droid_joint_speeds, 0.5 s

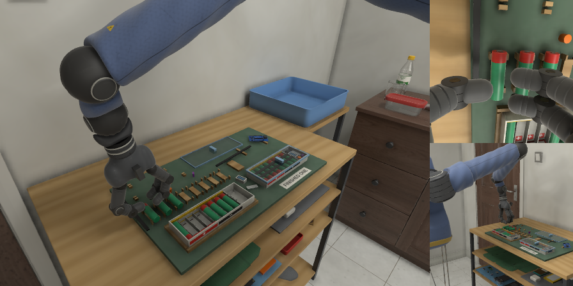R joints 110 0 -123 90 -69 20 -92, 755 76 57, -1 -21 -98, -3 -98 21, 16, tips 0 -20 159, 15 18 160, -15 18 160. Torso joints 638. Base. Camera 288 308 520, 61 -61 -50, -70 -71 1

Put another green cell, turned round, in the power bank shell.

[-0.06, -0.01, -0.02, -0.02, 0.03, -0.05, 0.01, 0.90, 0.000, 0.000, 0.000, 0.000, 0.000, 0.000, 0.000, 0.000, 0.000, 0.000, 0.000, 0.000, 0.000]
